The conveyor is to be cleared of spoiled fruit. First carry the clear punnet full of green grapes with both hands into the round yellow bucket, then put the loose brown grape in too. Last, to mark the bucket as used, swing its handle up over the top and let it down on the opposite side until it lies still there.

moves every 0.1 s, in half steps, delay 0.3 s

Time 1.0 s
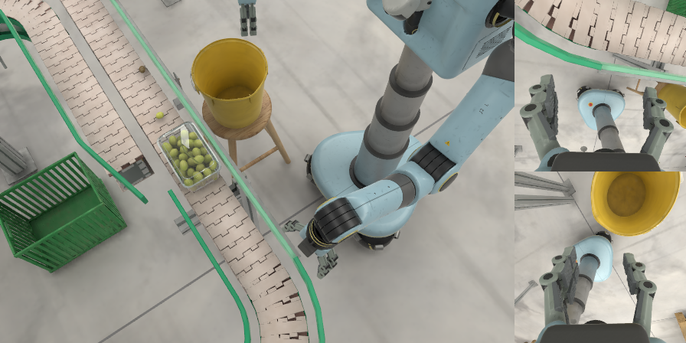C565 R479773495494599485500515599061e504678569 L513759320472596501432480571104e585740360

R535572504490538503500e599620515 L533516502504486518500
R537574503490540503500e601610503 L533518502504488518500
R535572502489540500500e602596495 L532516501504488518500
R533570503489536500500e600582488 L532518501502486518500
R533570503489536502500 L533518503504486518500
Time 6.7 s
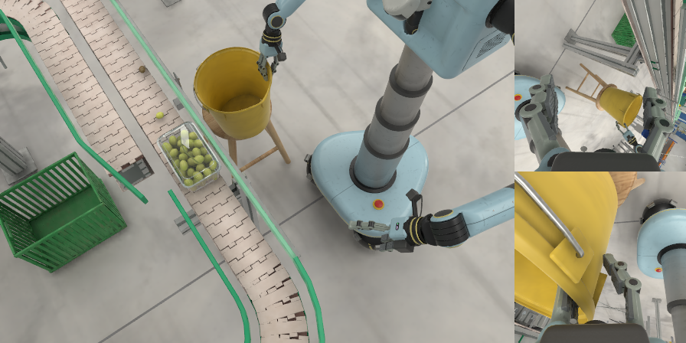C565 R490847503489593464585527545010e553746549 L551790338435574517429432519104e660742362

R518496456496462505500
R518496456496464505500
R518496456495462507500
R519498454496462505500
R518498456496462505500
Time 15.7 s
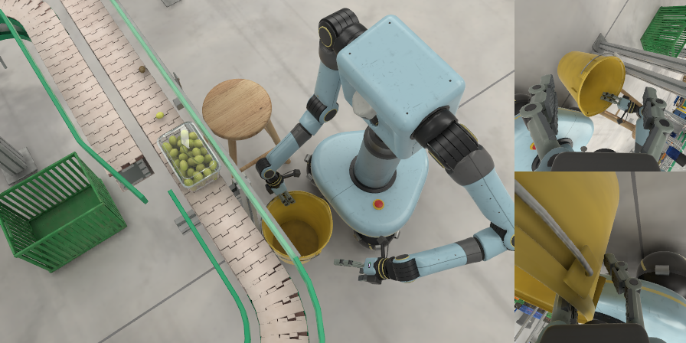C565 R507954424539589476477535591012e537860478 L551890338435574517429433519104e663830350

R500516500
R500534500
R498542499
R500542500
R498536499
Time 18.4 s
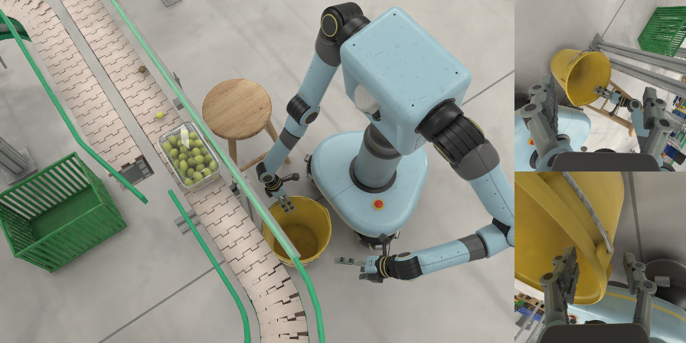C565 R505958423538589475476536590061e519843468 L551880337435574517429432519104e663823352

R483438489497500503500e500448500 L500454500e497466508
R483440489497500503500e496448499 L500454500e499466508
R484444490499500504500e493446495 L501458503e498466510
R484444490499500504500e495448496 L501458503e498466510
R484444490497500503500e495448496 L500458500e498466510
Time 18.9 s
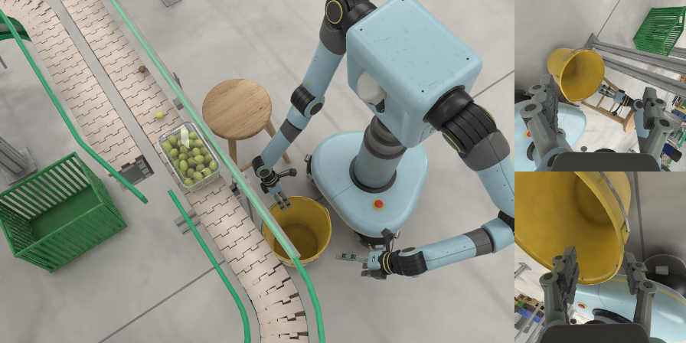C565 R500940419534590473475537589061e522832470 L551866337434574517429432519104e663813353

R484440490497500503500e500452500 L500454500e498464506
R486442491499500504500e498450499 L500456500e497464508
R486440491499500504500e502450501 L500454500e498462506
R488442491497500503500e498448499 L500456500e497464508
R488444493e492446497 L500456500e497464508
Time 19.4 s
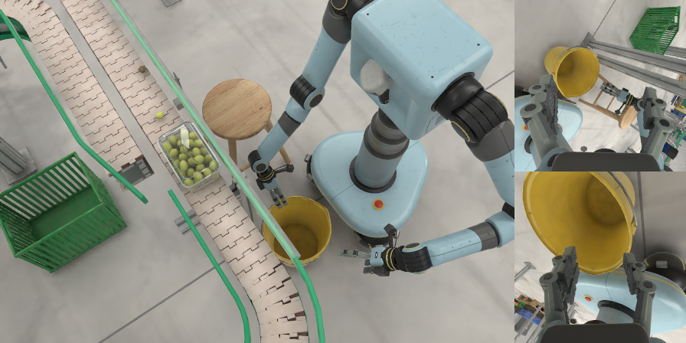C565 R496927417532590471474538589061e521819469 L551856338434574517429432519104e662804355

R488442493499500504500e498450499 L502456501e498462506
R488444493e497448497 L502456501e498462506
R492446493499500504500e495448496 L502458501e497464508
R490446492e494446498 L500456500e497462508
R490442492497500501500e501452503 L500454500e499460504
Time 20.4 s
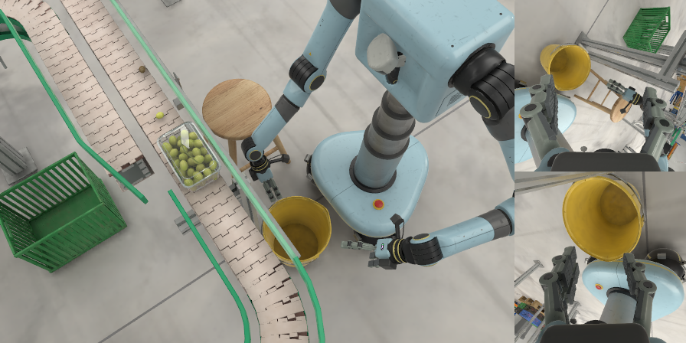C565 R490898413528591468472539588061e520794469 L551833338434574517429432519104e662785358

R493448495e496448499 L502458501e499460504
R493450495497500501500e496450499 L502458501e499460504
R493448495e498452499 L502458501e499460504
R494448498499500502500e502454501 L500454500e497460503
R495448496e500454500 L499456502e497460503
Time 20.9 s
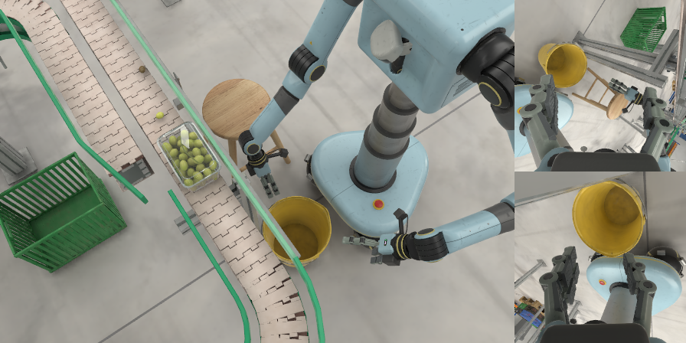C565 R489886412526591467471540587061e520781468 L551823338434574517429432519104e661774359

R497452497499500502500e497452497 L499460502e496462505
R497460497e479436488 L502466501501500498500e495464509
R496470499e468432482 L502474501e495470509
R498480499e477456487 L500482500e496480505
Re494486498
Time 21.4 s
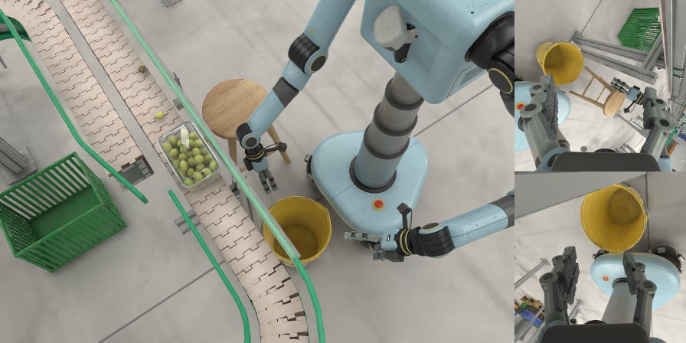C565 R488873411525591466471540587061e519768468 L551812338435574517428433519104e661764361

R500498500
hold
hold
hold
R500478500497504497540 L488484504501502503500
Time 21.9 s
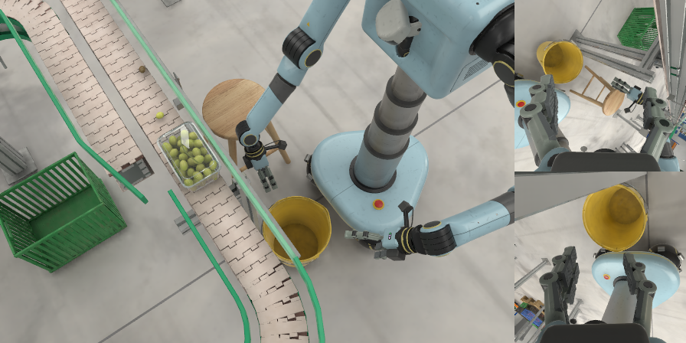C565 R487872411525591466470540587061e515762466 L551811338435574517428433519104e660762361

R502460501495508496540 L475470506
R505450504496512494540 L465462509501504503500
R505448504496512494535 L465462509
R504444501496514492500 L461460507501504503500
R506420502493520489500 L449446511503504503500
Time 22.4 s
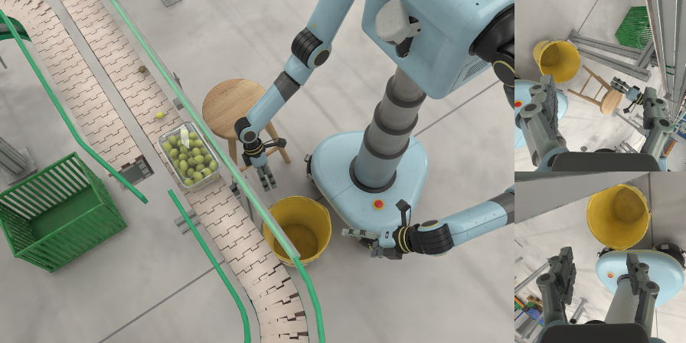C565 R487864411525589463477543587088e525770473 L546805339434573519430432520104e657764361

R507394505490524486500 L433430514503506503500
R507380505490528486500 L422418516502508505500
R507380505490528486500 L419416517504508506500
R508384503491528484500 L422418516504508506500
R507386505489526483500 L422420516504508506500
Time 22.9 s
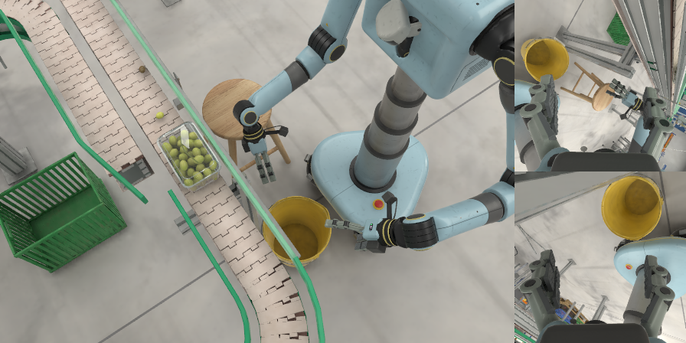C565 R488840412524585452499549587104e537777483 L530789342433570524433429522104e641769360

R505384504489526483500 L419418517502508505500
R505380504489526483500 L418414519504508506500
R506378502491528484500 L419412517504506506500
R505378504491528484500 L419414517504506506500
R505380504489528483500 L422418516502506505500
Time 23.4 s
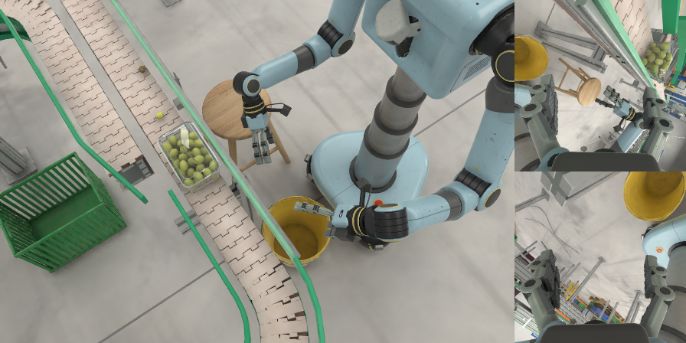C565 R489814413522578441523555580104e542779490 L512770346432567530437426524104e612771361

R501382503490528486500 L422420516502508505500
R487392495495530490500 L421420518502508505500
R469404485500530494500 L421426518504508508500
R446424474507530498500 L422452523505512508500
R428440465512530502500 L422484527507518511500
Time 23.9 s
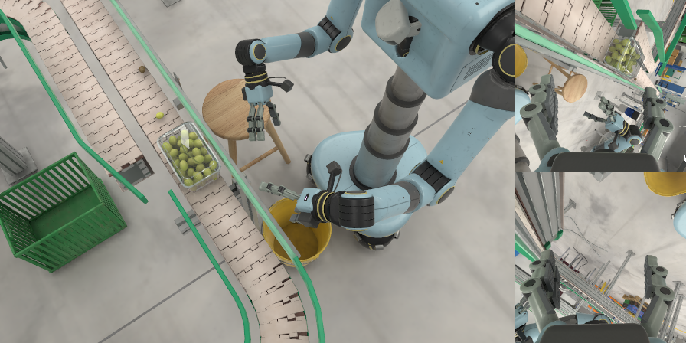C565 R489784414513572431549556567104e540779492 L491750350432563537442422525104e584762363

R414448460515530505500 L420520533508526514500
R409448458518532509500 L419544536507530515500
R407446458520534509500 L420556539507530515500
R411446459518532509500 L427554537507528515500
R421454465516528508500 L435548532508526514500
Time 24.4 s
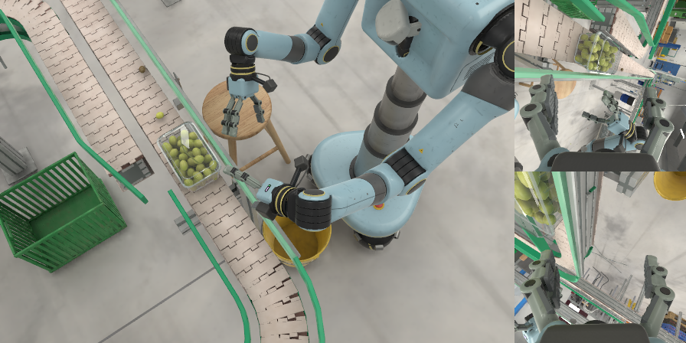C565 R470769405494578438565550557104e527771474 L471747357435554553455416530104e568752366

R434462472514524507500 L444542526506522513500
R442466477512522507500 L451538525505518510500
R463476484 L471526515502512507500
R485490495502506505500 L490512505
hold
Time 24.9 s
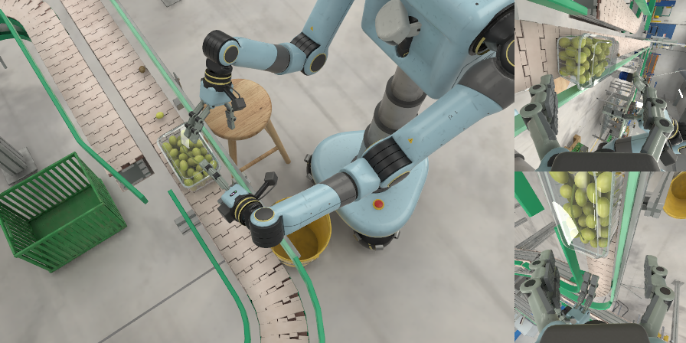C565 R450757396476586455575546547104e517758457 L453760366444543571473410533104e556737365

L503502499500498500500
hold
R499502496501500498500 L500502500500498500500
R491514471502500494500 L502506505500488506500
R481530442505500493500 L506514513502478513500
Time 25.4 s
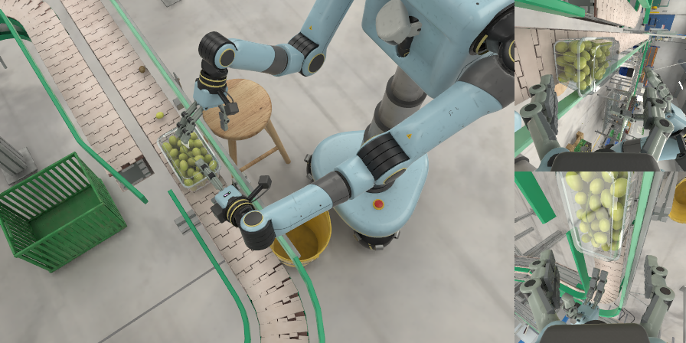C565 R449757396474585455575547546104e516756456 L452761366444542571474409534104e554734364

R478542432505500491500 L503528516502478513500
R481544442505502493500 L496536516503486510500
R486544467 L491540514
R490542486 L491542512501498503500
R495538496 L494526506
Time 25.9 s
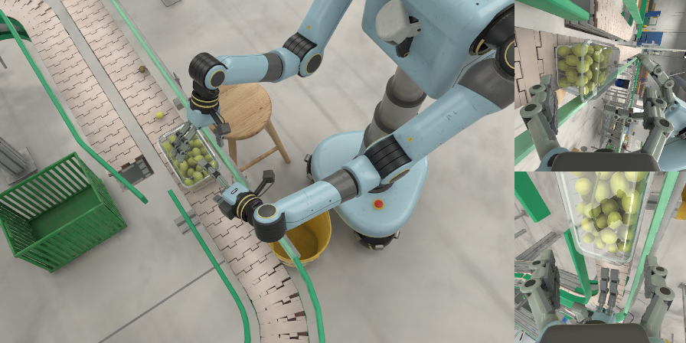C565 R445765384479589459578541548104e513750450 L453765369432537564477407530104e561748371

R495532496
R497530497 L500498500
R498526499
R499518502
R499506502
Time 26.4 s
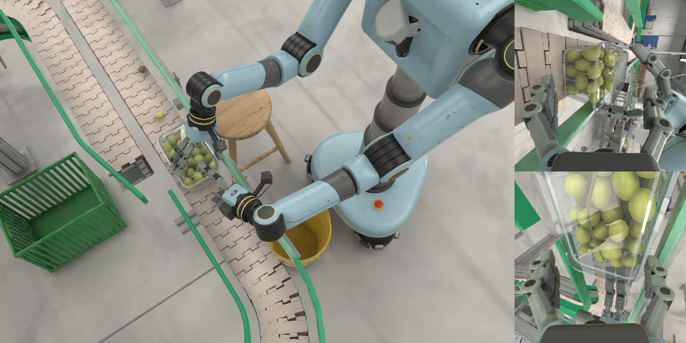C565 R443774381479589459578541548104e514751451 L451771370431536563478407529104e561748372

hold
R502500501500500500484
hold
hold
hold
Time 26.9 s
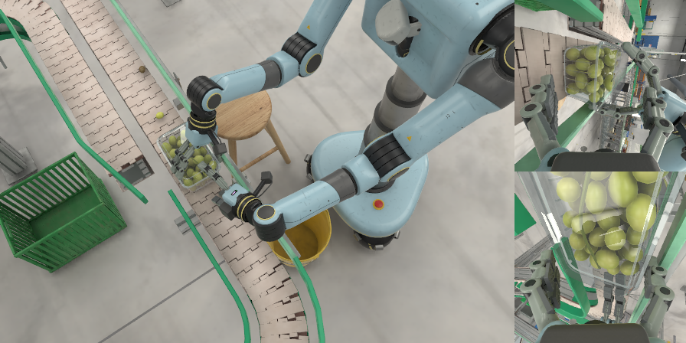C565 R443777381479589459578541548102e514752451 L451771370431536563478407529104e561748372

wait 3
R502498501
L502498501
hold
R502496501
hold
hold
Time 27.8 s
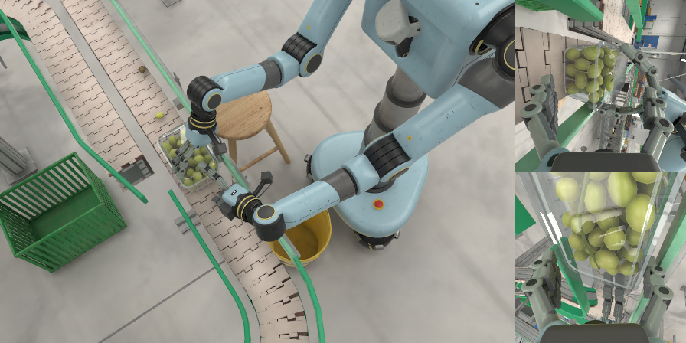C565 R443777381479589459578541548101e514752451 L451771370431536563478407529104e561748372

R497482509488500493500
R491468518476500485500
R484460526469500480500
R484464526468500482500
R491476518479500488500
hold
R502494501
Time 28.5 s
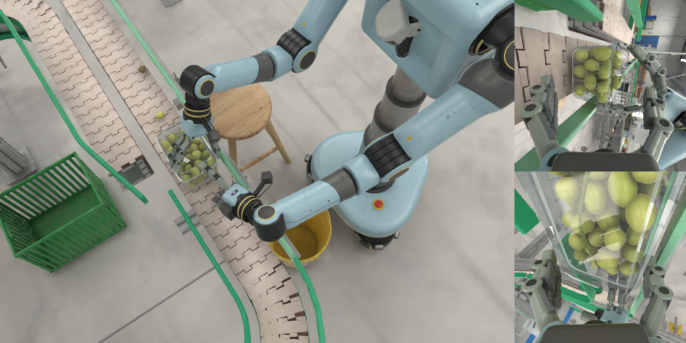C565 R441771384488582445582540541101e507753460 L451771370431536563478407529104e561748372

hold
L499498502
L491500514
L480504527
L475506533
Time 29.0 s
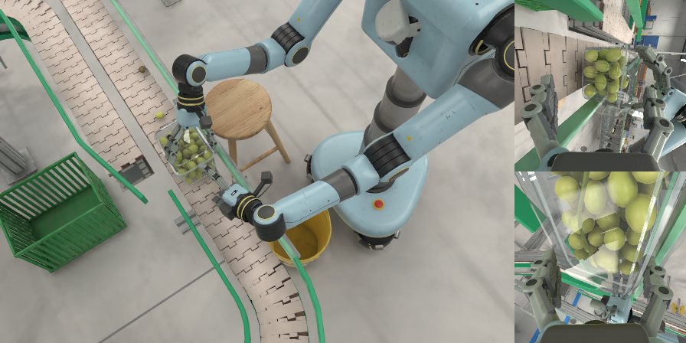C565 R441769386491579440584539538101e506754462 L451771370431536563478407529104e561748372

L475506533
L475506533498498499500
L474506535
L478502532
L482500527
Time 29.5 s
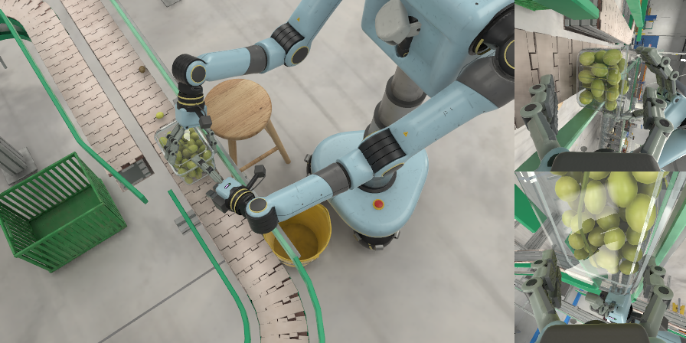C565 R440769386491579440584539538101e506754462 L445773378431536563478407529104e556744375

L490496516
hold
hold
L502500501500500500484
hold
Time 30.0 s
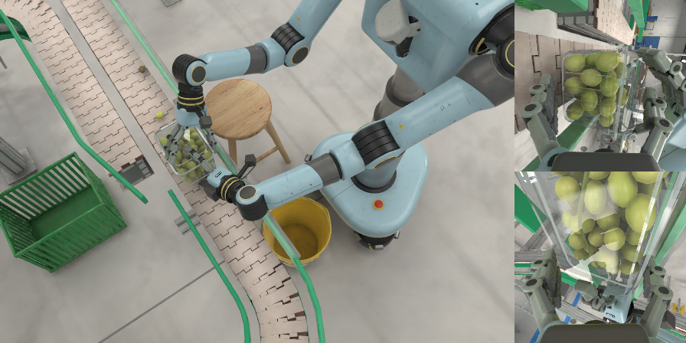C565 R440769386491579440584539538101e506754462 L441773383431537562477407530104e553741377

hold
hold
hold
hold
hold
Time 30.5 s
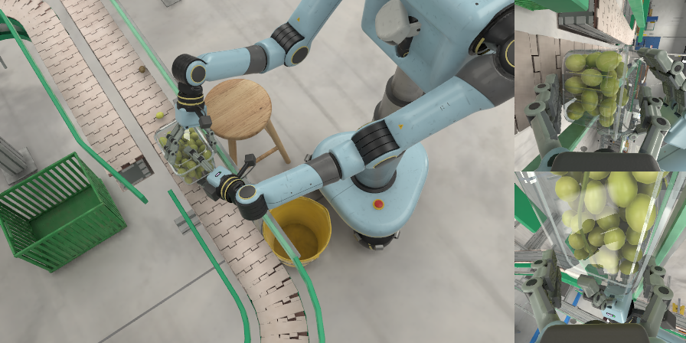C565 R440769386491579440584539538101e506754462 L441774383431537562477407530095e553741377

R499478497 L499476497500502500500
R498454493498498499500 L498452495500504500500
R504430495496500501500 L502428494498506499500
R516422502496502499500 L515418501498510499500
R538416514496504499500 L534410512497514497500
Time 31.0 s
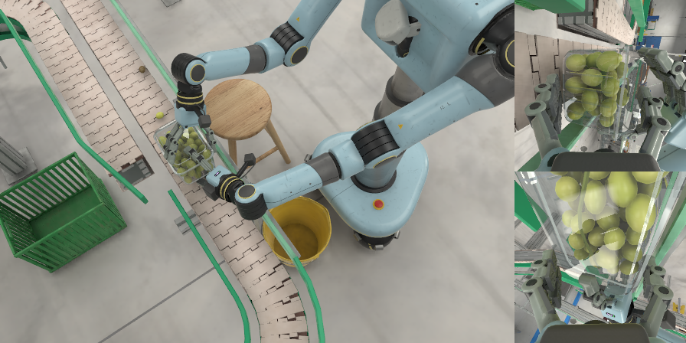C565 R440765385491579439584539538101e505752461 L440769383432538563477408531095e553740377

R558416523495504496500 L554410522498518495500
R574428531496504494500 L570422530498522493500
R581442536496504492500 L578436532500526489500
R583466535495504490500 L580458531499526485500
R585488531497504486500 L581480528501526481500
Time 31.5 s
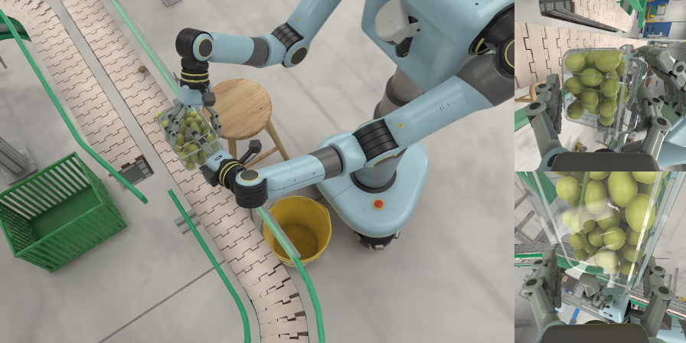C565 R451744390488576436587539530101e507752459 L452748387444544570477410538095e554743379

R584516526496502482500 L581510523502526477500
R582540519497498480500 L579534518504524476500
R576562513498494476500 L571556511506520472500
R567574508501490475500 L563568508507514470500
R558580504503484474500 L552576504509504469500
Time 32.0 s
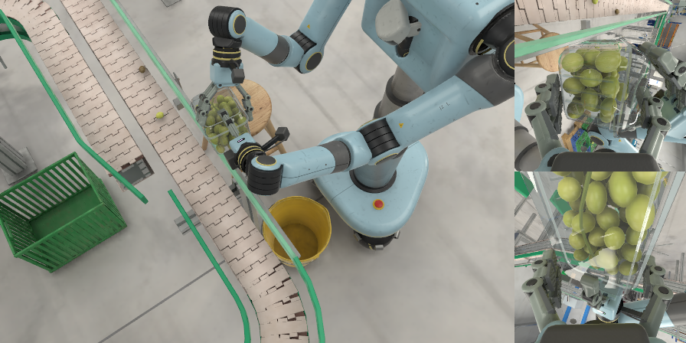C565 R469744396493574433593530523100e518761460 L471748393466552578471415543095e557748382

R551582501505480474500 L545578504511496470500
R546582497506476472500 L540580502513490471500
R544580497508474471500 L539580499513486471500
R544580497508472471500 L538578501511482470500
R546576497508472471500 L538576501511482470500
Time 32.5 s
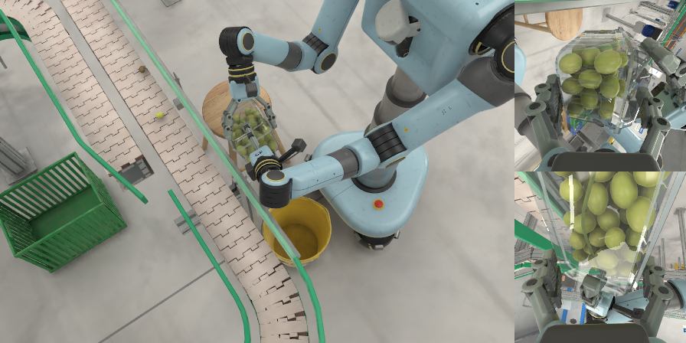C565 R481764397515575436594509532100e527768467 L485767394480552583451421538094e564756383

R549578499507474469500 L542578502508482471500
R549580499505476468500 L542580501507480470500
R549582499505480470500 L542584502504482472500
R547586500504484472500 L540588502503484475500
R545592499503492475500 L536596500497488478500
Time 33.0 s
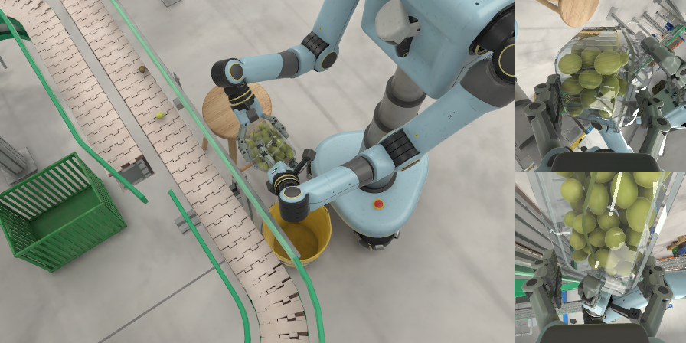C565 R491785396545572446586483549100e528770469 L496787395480550584428434522094e576766386

R543598499502498477500 L535602498492490480500
R538600495501502479500 L528606493485492484500
R533602491500506483500 L523606489481494487500
R524594485500510487500 L516600485478496490500
R519588482500512489500 L511592483477496494500
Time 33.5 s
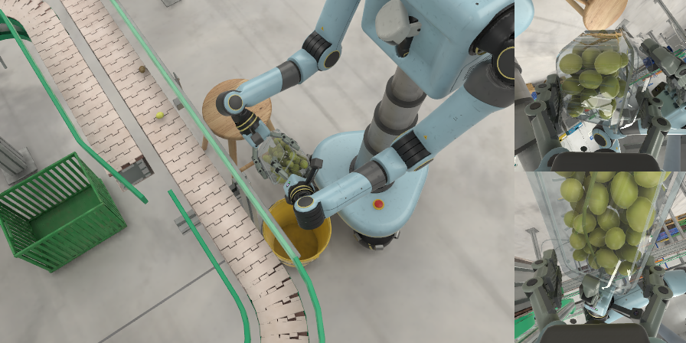C565 R501809396561563451578466553100e530771471 L506810394482557580415450517095e585771388

R514584479499516491500 L507588481476500496500
R512584479500522494500 L502588482477504498500
R509582480499526496500 L500586483478508503500
R508578479499528497500 L499580485477510504500
R507568481499526497500 L500568489479512505500
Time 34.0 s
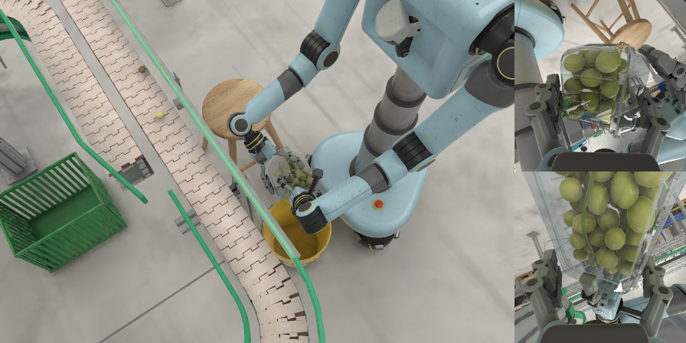C565 R505832393560557444580460545100e528771471 L509834389487571569413459526095e583770386

R504556482498524499500 L498558495483510505500
R501546485500522500500 L496546499488508504500
R503536486500518500500 L497538501490506505500
R502522488500514500500 L499522504495504502490
hold
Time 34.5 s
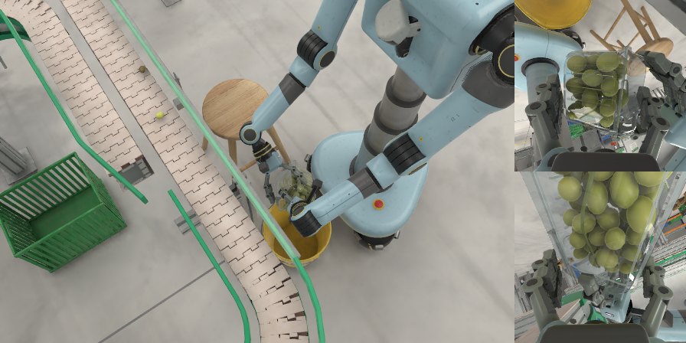C565 R506848390549554432586460531100e526769470 L509850385492581558418461542095e576766382

hold
R501500492502504501500
hold
hold
hold
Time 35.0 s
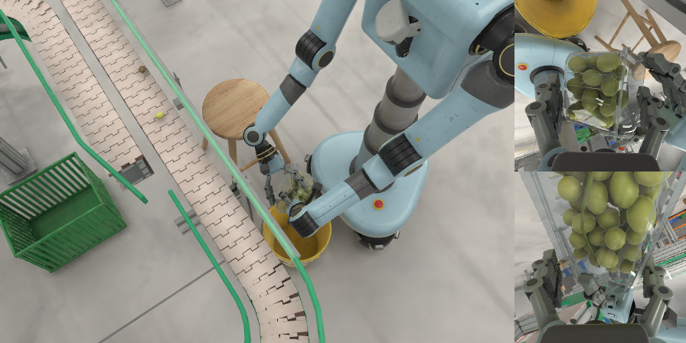C565 R506851390547554430588461528100e525769469 L509853384492582556419462545094e574764381

R501504492 L500504511
R501510492e503510497 L500510511e507516509
R501516492e507522498 L500518511e509528512
R503526492e510532502 L500526513e509536512
R501530492e507536498 L500532511e505540508
R501538492e507542498 L500538511e507546509
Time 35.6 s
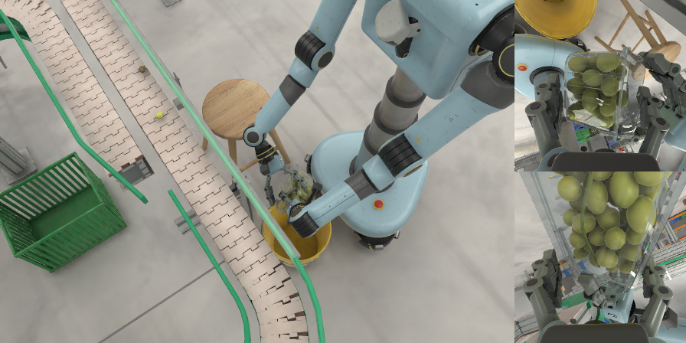C565 R506853390547554430588461528100e525771469 L509855384492582556419462545094e574766381

R501544492e505546498 L500544511e505550508
R501550492e499544496 L500550511e502550505
R501554492e493540491 L498556510e496546501
R501552492e496542492 L498554510e499548504
R501546492e507548498 L500546511e505552508
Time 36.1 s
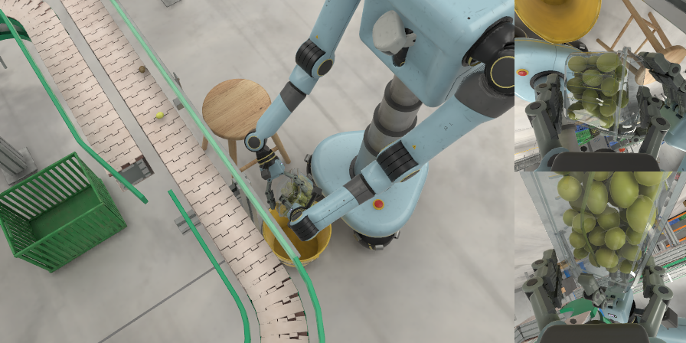C565 R506863390547554430588461528100e525781469 L509865384492582556419462545094e575776381

R501540492e511552500 L500542511e509556512
R503542492e511550500 L500542511e507554511
R501544492e507548498 L500546511e505552508
R501546492e505548498 L500546511e504552508
R501542492501504498500e509550499 L500544511e507554511
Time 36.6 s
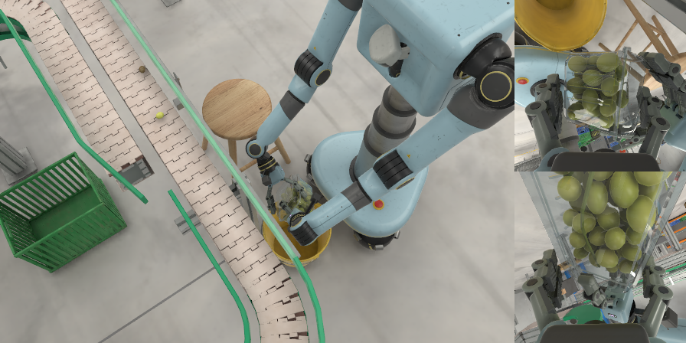C565 R506876390547554430588461528100e525792469 L509877384492582556419462545094e574788381

R503544492e511552500 L500544511e507556511
R503542492e514554503 L500544511e509558512
R501544492e511554500 L500546511e507556511
R501542492e513554500 L498544510e507556511
R501546492e509552499 L498546510e505556508
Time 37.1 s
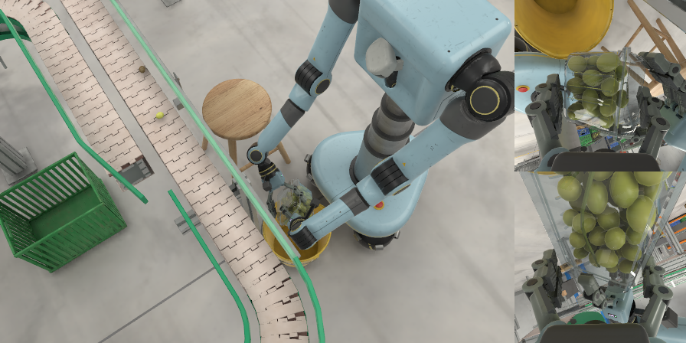C565 R506888390547554430587460528100e526805469 L509890384492582556419462545094e575801382

R503544492e511554500 L500546511e507556511
R503546492e507550498 L500548511e505554508
R503544492e509550499 L500546511e505554508
R502544490e509550499 L498544510e505554508
R501542492e513552500 L500542511e507556511
